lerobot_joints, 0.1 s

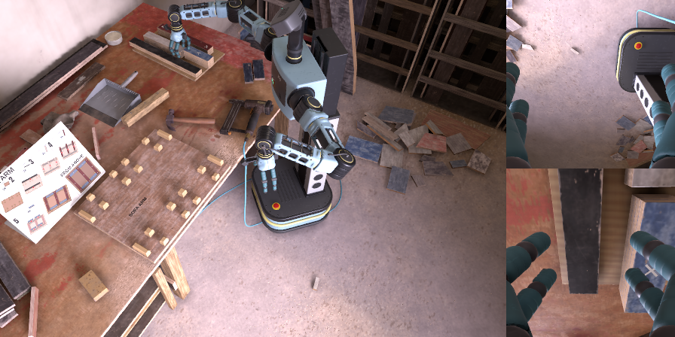R joints 103 73 -107 64 96 -87 130, 472 -571 920, 0 0 -100, -77 -64 -1, 64, tips 19 -40 131, 19 40 131, -19 40 131, -19 -40 131. L joints -63 79 91 123 101 -115 115, 310 421 1043, 0 0 -100, 0 -100 0, 112, tips 19 66 131, 19 -66 131, -19 -66 131, -19 66 131. Torso joints 650. Base. Camera 603 1315 2382, -16 -57 -81, -96 28 -1
{"right_j1.pos": 103.3, "right_j2.pos": 73.4, "right_j3.pos": -107.4, "right_j4.pos": 64.4, "right_j5.pos": 95.6, "right_j6.pos": -87.0, "right_j7.pos": 130.4, "right_grip.pos": 58, "right_thumb_x.pos": 18.6, "right_thumb_y.pos": -40.3, "right_thumb_z.pos": 130.9, "right_index_x.pos": 18.6, "right_index_y.pos": 40.2, "right_index_z.pos": 131.3, "right_middle_x.pos": -18.6, "right_middle_y.pos": 40.2, "right_middle_z.pos": 131.3, "right_ring_x.pos": -18.6, "right_ring_y.pos": -40.1, "right_ring_z.pos": 131.3, "left_j1.pos": -63.3, "left_j2.pos": 79.0, "left_j3.pos": 91.1, "left_j4.pos": 123.1, "left_j5.pos": 101.4, "left_j6.pos": -115.4, "left_j7.pos": 114.6, "left_grip.pos": 100, "left_thumb_x.pos": 18.6, "left_thumb_y.pos": 66.0, "left_thumb_z.pos": 131.1, "left_index_x.pos": 18.6, "left_index_y.pos": -66.1, "left_index_z.pos": 131.0, "left_middle_x.pos": -18.6, "left_middle_y.pos": -66.1, "left_middle_z.pos": 131.0, "left_ring_x.pos": -18.6, "left_ring_y.pos": 66.0, "left_ring_z.pos": 131.1, "t1.pos": 650.3, "forward.pos": 0.0, "left.pos": 0.0, "turn_left.pos": 0.0}

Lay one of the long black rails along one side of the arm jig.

{"right_j1.pos": 103.5, "right_j2.pos": 73.8, "right_j3.pos": -107.4, "right_j4.pos": 65.0, "right_j5.pos": 95.4, "right_j6.pos": -87.1, "right_j7.pos": 130.7, "right_grip.pos": 58, "right_thumb_x.pos": 18.6, "right_thumb_y.pos": -40.7, "right_thumb_z.pos": 131.0, "right_index_x.pos": 18.6, "right_index_y.pos": 40.5, "right_index_z.pos": 131.3, "right_middle_x.pos": -18.6, "right_middle_y.pos": 40.5, "right_middle_z.pos": 131.3, "right_ring_x.pos": -18.6, "right_ring_y.pos": -40.5, "right_ring_z.pos": 131.3, "left_j1.pos": -63.3, "left_j2.pos": 78.7, "left_j3.pos": 91.1, "left_j4.pos": 123.2, "left_j5.pos": 101.4, "left_j6.pos": -115.4, "left_j7.pos": 114.4, "left_grip.pos": 100, "left_thumb_x.pos": 18.6, "left_thumb_y.pos": 66.0, "left_thumb_z.pos": 131.1, "left_index_x.pos": 18.6, "left_index_y.pos": -66.1, "left_index_z.pos": 131.0, "left_middle_x.pos": -18.6, "left_middle_y.pos": -66.1, "left_middle_z.pos": 131.0, "left_ring_x.pos": -18.6, "left_ring_y.pos": 66.0, "left_ring_z.pos": 131.1, "t1.pos": 650.3, "forward.pos": 12.5, "left.pos": -13.1, "turn_left.pos": 0.1}
